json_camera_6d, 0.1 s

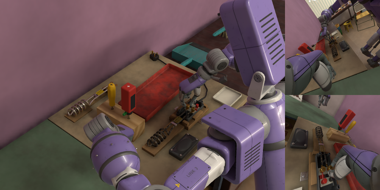R 187 37 1557, -2 77 64, -98 12 -18, 2, tips 15 35 124, 16 60 125, 7 44 68, -10 41 60. L -60 191 1241, -2 77 64, -49 55 -68, 0, tips 21 -44 80, 17 -46 124, 6 -44 75, -10 -40 66. Base. Camera 1926, 2 -77 -64
{"right": {"position": [0.187, 0.037, 1.557], "rotation": [0.219, 0.628, -0.747, -0.975, 0.123, -0.182], "gripper": 0.002, "thumb": [0.015, 0.035, 0.124], "index": [0.016, 0.060, 0.125], "middle": [0.007, 0.044, 0.068], "ring": [-0.010, 0.041, 0.060]}, "left": {"position": [-0.060, 0.191, 1.241], "rotation": [0.872, 0.329, -0.362, -0.489, 0.549, -0.678], "gripper": 0.000, "thumb": [0.021, -0.044, 0.080], "index": [0.017, -0.046, 0.124], "middle": [0.006, -0.044, 0.075], "ring": [-0.010, -0.040, 0.066]}, "base": [0.000, 0.000, 0.000]}

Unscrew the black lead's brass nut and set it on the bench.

{"right": {"position": [0.186, 0.037, 1.556], "rotation": [0.540, 0.548, -0.640, -0.842, 0.332, -0.426], "gripper": 0.000, "thumb": [0.015, 0.038, 0.123], "index": [0.016, 0.056, 0.123], "middle": [0.007, 0.044, 0.065], "ring": [-0.010, 0.042, 0.058]}, "left": {"position": [-0.060, 0.191, 1.241], "rotation": [0.872, 0.329, -0.362, -0.489, 0.550, -0.677], "gripper": 0.000, "thumb": [0.021, -0.044, 0.080], "index": [0.017, -0.047, 0.125], "middle": [0.006, -0.044, 0.075], "ring": [-0.010, -0.040, 0.067]}, "base": [0.000, 0.000, 0.000]}
